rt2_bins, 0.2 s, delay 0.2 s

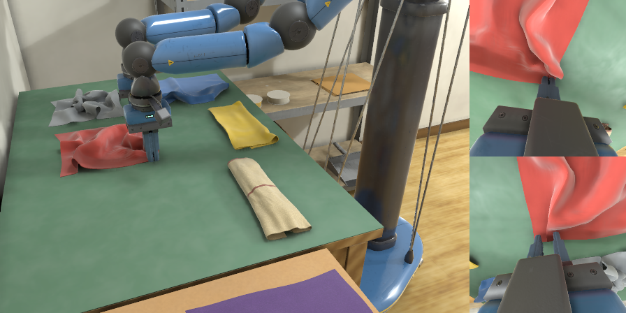R 624 -100 821, 2 0 -100, 99 -10 2, 24. L 635 82 814, 1 0 -100, -100 0 -1, 2. Base. Camera 767 962 1312, -31 -81 -50, -93 36 -2

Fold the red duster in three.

0 127 128 127 128 128 124 158 128 128 128 128 128 128 255 128 128 128
